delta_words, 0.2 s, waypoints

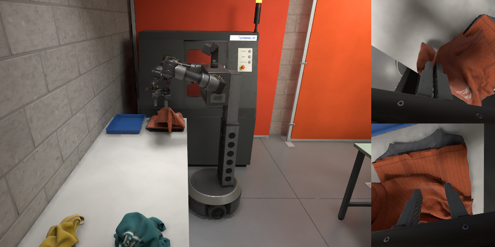R -269 731 2193, 0 100 0, -1 0 100, 38. L -155 674 1939, -1 100 0, -40 0 92, 4. Base. Camera 934, 0 39 92, 100 -1 0

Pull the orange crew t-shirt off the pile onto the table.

R left 9 down 9 near 33 tipaway 0 L right 31 up 20 near 19 ccw 7 tipright 1 close 4 B500500500
